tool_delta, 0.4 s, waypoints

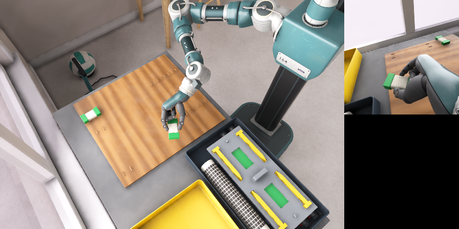R -20 898 459, 5 69 -72, -100 0 -7, 18, tips 14 25 124, 15 71 126, 7 45 62, -10 42 56, -22 42 51. Base. Camera 1005, -2 87 50, 100 3 0

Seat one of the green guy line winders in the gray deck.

R549361551533500469485t501510498i501490498m500500500r500500500l500500500 B500500500
